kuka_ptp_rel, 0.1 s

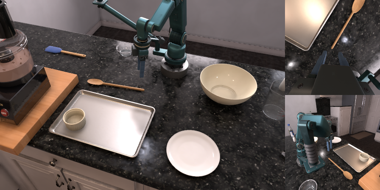R joints 14 10 106 -5 65 48, 225 -113 132, -3 -7 -100, -86 -50 6, 40. Camera 995 160 776, -68 -23 -70, -32 95 0

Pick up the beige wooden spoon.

PTP_REL {A1 3.71, A2 2.65, A3 0.84, A4 -0.31, A5 -4.67, A6 2.67}
